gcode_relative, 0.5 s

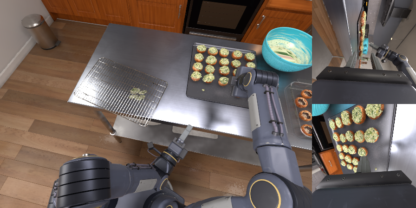R 613 -340 107, 57 0 -82, -82 0 -57, 0. L 383 -183 44, 91 -42 0, 0 0 100, 41. Camera 150 -94 676, 45 9 -89, 21 -98 0

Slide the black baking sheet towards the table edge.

T1 G91 G1 X-0.1 Y-0.1 Z-37.2 A0.0 B0.0 C0.0 S0.2
T2 G91 G1 X1.1 Y-0.4 Z-36.9
